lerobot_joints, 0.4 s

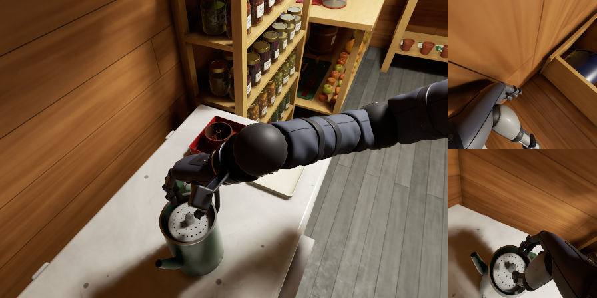R joints 37 17 -52 107 8 -86 68, 549 -21 199, 11 20 -97, 99 -15 8, 39, tips 15 20 124, 24 74 125, 7 74 125, -10 39 64, -22 40 57. L joints -23 20 28 132 70 -14 47, 455 344 410, 76 -63 12, -59 -76 -26, 96, tips 15 12 123, 21 -106 124, 4 -106 125, -13 -107 122, -28 -104 102. Torso joints 864. Camera 335 173 649, 36 -58 -74, -88 -47 -6
{"right_j1.pos": 37.0, "right_j2.pos": 17.4, "right_j3.pos": -52.0, "right_j4.pos": 107.1, "right_j5.pos": 8.1, "right_j6.pos": -86.0, "right_j7.pos": 67.7, "right_grip.pos": 40, "right_thumb_x.pos": 15.0, "right_thumb_y.pos": 20.4, "right_thumb_z.pos": 123.9, "right_index_x.pos": 24.0, "right_index_y.pos": 73.6, "right_index_z.pos": 125.3, "right_middle_x.pos": 6.6, "right_middle_y.pos": 74.5, "right_middle_z.pos": 125.3, "right_ring_x.pos": -9.5, "right_ring_y.pos": 39.4, "right_ring_z.pos": 64.0, "right_little_x.pos": -21.7, "right_little_y.pos": 39.8, "right_little_z.pos": 56.8, "left_j1.pos": -23.4, "left_j2.pos": 20.5, "left_j3.pos": 28.3, "left_j4.pos": 132.3, "left_j5.pos": 70.0, "left_j6.pos": -13.6, "left_j7.pos": 46.7, "left_grip.pos": 100, "left_thumb_x.pos": 15.0, "left_thumb_y.pos": 12.0, "left_thumb_z.pos": 123.1, "left_index_x.pos": 21.1, "left_index_y.pos": -105.6, "left_index_z.pos": 124.2, "left_middle_x.pos": 4.0, "left_middle_y.pos": -106.2, "left_middle_z.pos": 125.3, "left_ring_x.pos": -12.6, "left_ring_y.pos": -106.9, "left_ring_z.pos": 121.5, "left_little_x.pos": -28.1, "left_little_y.pos": -104.4, "left_little_z.pos": 102.2, "t1.pos": 863.6}

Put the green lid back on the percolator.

{"right_j1.pos": 38.2, "right_j2.pos": 23.2, "right_j3.pos": -43.9, "right_j4.pos": 104.0, "right_j5.pos": 15.5, "right_j6.pos": -79.9, "right_j7.pos": 66.7, "right_grip.pos": 42, "right_thumb_x.pos": 15.2, "right_thumb_y.pos": 19.9, "right_thumb_z.pos": 123.9, "right_index_x.pos": 24.0, "right_index_y.pos": 73.9, "right_index_z.pos": 125.2, "right_middle_x.pos": 6.6, "right_middle_y.pos": 74.8, "right_middle_z.pos": 125.2, "right_ring_x.pos": -9.6, "right_ring_y.pos": 40.3, "right_ring_z.pos": 65.6, "right_little_x.pos": -21.3, "right_little_y.pos": 39.3, "right_little_z.pos": 59.1, "left_j1.pos": -23.6, "left_j2.pos": 20.7, "left_j3.pos": 28.2, "left_j4.pos": 132.2, "left_j5.pos": 70.3, "left_j6.pos": -13.2, "left_j7.pos": 46.5, "left_grip.pos": 100, "left_thumb_x.pos": 15.0, "left_thumb_y.pos": 11.9, "left_thumb_z.pos": 123.1, "left_index_x.pos": 21.1, "left_index_y.pos": -105.6, "left_index_z.pos": 124.2, "left_middle_x.pos": 3.9, "left_middle_y.pos": -106.2, "left_middle_z.pos": 125.3, "left_ring_x.pos": -12.6, "left_ring_y.pos": -106.9, "left_ring_z.pos": 121.5, "left_little_x.pos": -28.1, "left_little_y.pos": -104.4, "left_little_z.pos": 102.2, "t1.pos": 864.4}
